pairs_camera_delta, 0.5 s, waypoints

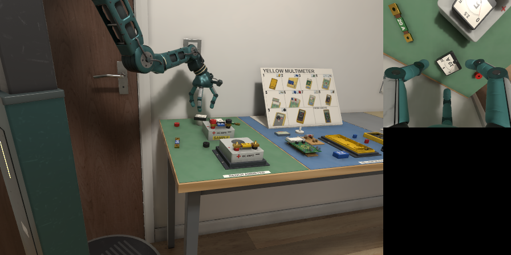R 47 -101 1047, -4 94 34, -95 7 -31, 84, tips 0 -50 153, 43 25 152, -44 25 152. Base. Camera 352, 3 -94 -34

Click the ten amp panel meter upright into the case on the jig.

position x=-2 y=+41 z=+15 grip=+1 thumb thumb_x=+0 thumb_y=+0 thumb_z=+0 index index_x=+1 index_y=+0 index_z=+0 middle middle_x=-1 middle_y=+0 middle_z=+0 | base forward=+0 left=+0 turn_left=+0.0
